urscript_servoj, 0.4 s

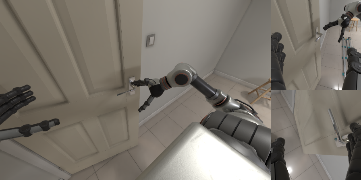R joints -16 58 31 134 -96 71 -134, 426 -318 1057, 59 47 -66, 80 -44 41, 126, tips 0 -75 145, 23 74 147, 0 74 147, -23 74 147. L joints 35 25 -12 128 -97 70 -111, 440 43 1216, 28 -94 -17, -95 -26 -14, 126, tips 0 76 145, 23 -74 147, 0 -74 147, -23 -74 147. Torso joints 715. Camera 116 -52 1453, 59 -47 -66, -62 -79 0
servoj([-0.2788, 1.0136, 0.5383, 2.3336, -1.6837, 1.2384, -2.3342]) # right
rq_move(0) # right
set_thumb([0.000, -0.075, 0.145]) # right
set_index([0.023, 0.074, 0.147]) # right
set_middle([0.000, 0.074, 0.147]) # right
set_ring([-0.023, 0.074, 0.147]) # right
servoj([0.6087, 0.4367, -0.2111, 2.2409, -1.6898, 1.2158, -1.9435]) # left
rq_move(0) # left
set_thumb([0.000, 0.076, 0.145]) # left
set_index([0.023, -0.074, 0.147]) # left
set_middle([0.000, -0.074, 0.147]) # left
set_ring([-0.023, -0.074, 0.147]) # left
set_torso([0.715])

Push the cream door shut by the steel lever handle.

servoj([0.1840, 1.1708, -0.0460, 2.2845, -1.8548, 1.1982, -2.3361]) # right
servoj([0.6043, 0.4367, -0.2112, 2.2406, -1.6897, 1.2144, -1.9478]) # left
set_torso([0.716])
